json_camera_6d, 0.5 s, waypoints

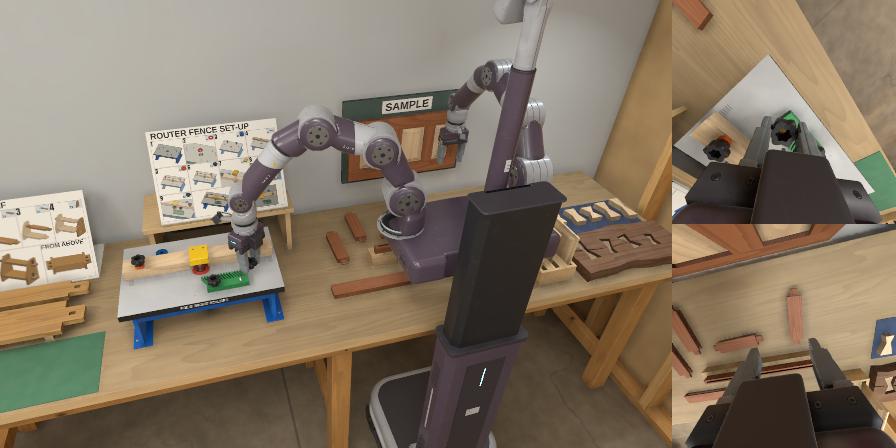R 426 -245 1859, -1 80 60, 97 -15 22, 68. L -245 110 1408, -1 80 60, -56 50 -66, 35. Base. Camera 1173, 1 -80 -60
{"right": {"position": [0.426, -0.245, 1.859], "rotation": [-0.259, -0.586, 0.768, 0.966, -0.146, 0.215], "gripper": 0.068}, "left": {"position": [-0.245, 0.110, 1.408], "rotation": [0.828, 0.344, -0.442, -0.560, 0.496, -0.663], "gripper": 0.035}, "base": [0.000, 0.000, 0.000]}

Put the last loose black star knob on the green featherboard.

{"right": {"position": [0.426, -0.245, 1.859], "rotation": [-0.259, -0.586, 0.768, 0.966, -0.144, 0.216], "gripper": 0.068}, "left": {"position": [-0.269, 0.136, 1.405], "rotation": [0.915, 0.251, -0.316, -0.403, 0.542, -0.737], "gripper": 0.026}, "base": [0.000, 0.000, 0.000]}
